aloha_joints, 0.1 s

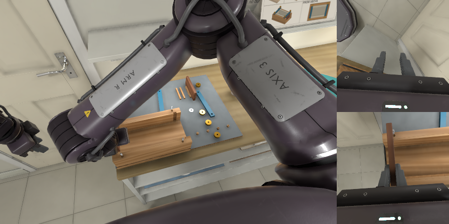R joints 109 -11 -115 103 -71 -15 25, 424 89 150, 50 -1 -87, -2 -100 0, 11. L joints 107 69 -115 111 -71 -5 71, 468 330 150, 18 0 -98, 85 50 15, 32. Torso joints 818. Base. Head -16 54. Camera 126 -15 660, 56 -17 -81, -28 -96 0
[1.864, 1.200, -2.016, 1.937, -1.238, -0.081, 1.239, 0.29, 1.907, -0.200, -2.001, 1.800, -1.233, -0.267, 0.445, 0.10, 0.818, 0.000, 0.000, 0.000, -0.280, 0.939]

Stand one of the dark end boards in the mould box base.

[1.864, 1.199, -2.015, 1.937, -1.238, -0.081, 1.240, 0.29, 1.889, -0.212, -2.016, 1.787, -1.221, -0.282, 0.437, 0.00, 0.818, 0.000, 0.000, 0.000, -0.280, 0.939]
